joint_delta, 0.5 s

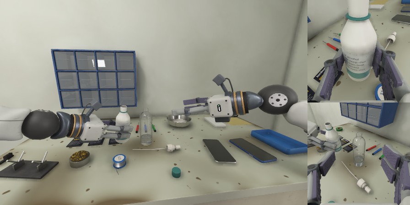R joints 113 63 111 104 106 38 -8, 540 -157 189, 65 72 -25, 74 -67 0, 89. L joints 151 34 42 95 36 -10 73, 586 50 108, 59 -73 -35, -80 -57 -18, 48. Torso joints 393. Camera 148 -11 306, 97 -12 -23, -12 -99 0

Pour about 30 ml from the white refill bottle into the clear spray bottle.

R501500499500498500502500 L485569618730529642501495
